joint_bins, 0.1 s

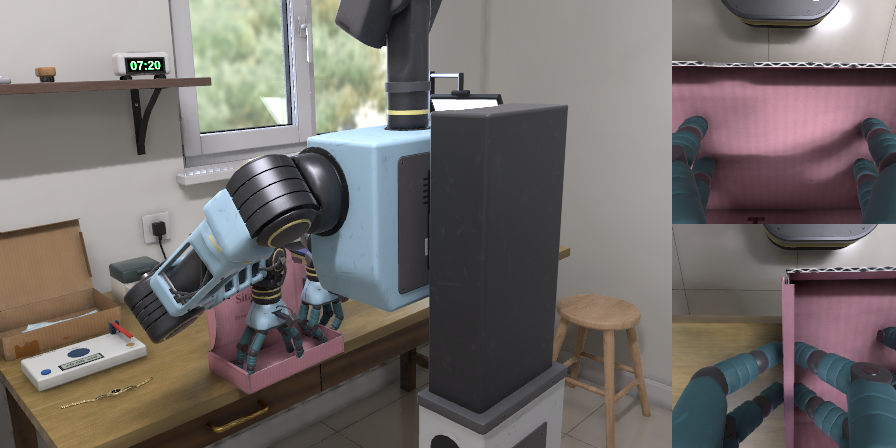R joints 56 39 -84 103 -119 81 155, 413 -128 19, 0 0 -100, 0 100 0, 0, tips 19 -5 129, 19 11 128, -19 11 128, -19 -5 129. L joints 48 19 -76 93 -130 90 160, 404 21 13, 0 0 -100, -1 100 0, 112, tips 18 66 131, 19 -66 131, -19 -66 131, -19 66 131. Torso joints 690. Base. Camera -535 673 584, 72 -65 -25, -67 -74 -3

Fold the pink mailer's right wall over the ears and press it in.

128 128 128 128 128 128 128 0 128 120 132 128 138 133 128 138 133 128 116 136 128 128 128 128 128 128 128 231 128 128 128 128 128 128 128 128 128 128 128 128 128 128 128 128
